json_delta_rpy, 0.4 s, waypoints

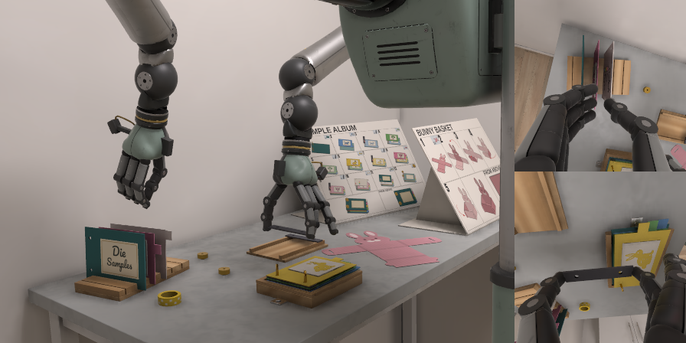R 391 -69 101, -1 21 -98, -100 6 2, 99, tips 0 -61 145, 23 92 137, 0 55 149, -23 70 147. L 588 146 187, 32 -4 -95, 13 -99 9, 10, tips 0 15 145, 23 -12 146, 0 -13 146, -23 -13 146. Base. Camera -289 830 376, 64 -76 -14, -77 -64 -4

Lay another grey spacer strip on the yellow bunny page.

{"right": {"position": {"x": -68.8, "y": 96.9, "z": 2.2}, "rotation": {"roll": -0.7, "pitch": 0.2, "yaw": 0.5}, "grip": 0.67, "thumb": {"thumb_x": 0.0, "thumb_y": 1.8, "thumb_z": 0.6}, "index": {"index_x": 0.0, "index_y": -0.2, "index_z": 0.1}, "middle": {"middle_x": 0.0, "middle_y": -4.9, "middle_z": 0.9}, "ring": {"ring_x": 0.0, "ring_y": -0.1, "ring_z": 0.1}}, "left": {"position": {"x": 1.9, "y": 0.4, "z": -40.3}, "rotation": {"roll": 8.1, "pitch": 17.4, "yaw": 2.7}, "grip": 0.07, "thumb": {"thumb_x": 0.0, "thumb_y": -0.1, "thumb_z": 0.1}, "index": {"index_x": 0.0, "index_y": 0.6, "index_z": -0.7}, "middle": {"middle_x": 0.0, "middle_y": 0.8, "middle_z": -0.1}, "ring": {"ring_x": 0.0, "ring_y": -0.1, "ring_z": 0.0}}, "base": {"forward": 0.1, "left": 0.0, "turn_left": 0.0}}
